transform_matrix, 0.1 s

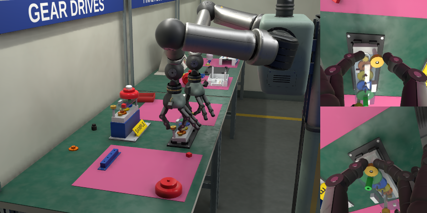R 403 -92 84, 0 -1 -100, -92 40 0, 8, tips 0 -19 146, 23 87 141, 0 7 144, -23 78 145. L 448 102 84, 0 1 -100, 100 -2 0, 31, tips 0 26 145, 23 -103 129, 0 -23 147, -23 -100 132. Base. Camera 115 1469 642, 26 -91 -32, -96 -27 -1
right matrix: -0.397 -0.918 0.001 0.403 -0.918 0.397 -0.008 -0.092 0.007 -0.004 -1.000 0.084; gripper: 0.008; thumb: 0.000 -0.019 0.146; index: 0.023 0.087 0.141; middle: 0.000 0.007 0.144; ring: -0.023 0.078 0.145
left matrix: 0.016 1.000 -0.004 0.448 1.000 -0.016 0.014 0.102 0.014 -0.004 -1.000 0.084; gripper: 0.031; thumb: 0.000 0.026 0.145; index: 0.023 -0.103 0.129; middle: 0.000 -0.023 0.147; ring: -0.023 -0.100 0.132
base: 0.000 0.000 0.000

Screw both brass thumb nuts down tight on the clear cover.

right matrix: -0.386 -0.923 0.002 0.404 -0.923 0.386 -0.001 -0.092 0.000 -0.002 -1.000 0.084; gripper: 0.013; thumb: 0.000 -0.022 0.145; index: 0.023 0.089 0.140; middle: 0.000 0.012 0.144; ring: -0.023 0.082 0.143
left matrix: 0.008 1.000 0.001 0.449 1.000 -0.008 -0.002 0.099 -0.002 0.001 -1.000 0.084; gripper: 0.016; thumb: 0.000 0.025 0.144; index: 0.023 -0.102 0.129; middle: 0.000 -0.017 0.145; ring: -0.023 -0.102 0.129
